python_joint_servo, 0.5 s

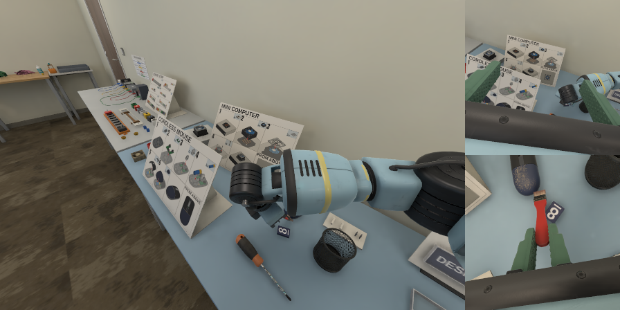R joints 116 11 -103 98 -109 102 143, 495 -71 115, 30 -41 -86, -82 -58 -1, 17. L joints 54 115 39 134 -65 55 41, 317 228 582, 87 -38 -32, -42 -90 -6, 110. Torso joints 427. Base. Camera 190 12 550, 79 10 -60, 13 -99 0
right.servo_j([2.020, 0.187, -1.791, 1.719, -1.910, 1.773, 2.494])
right.gripper.move(0.017)
left.servo_j([0.945, 2.005, 0.673, 2.344, -1.134, 0.965, 0.715])
left.gripper.move(0.110)
torso.move(0.427)
base.move(0.000, 0.000, 0.000)

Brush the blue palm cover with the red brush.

right.servo_j([2.066, 0.241, -1.793, 1.634, -1.902, 1.728, 2.351])
right.gripper.move(0.000)
left.servo_j([0.945, 2.004, 0.672, 2.345, -1.135, 0.965, 0.716])
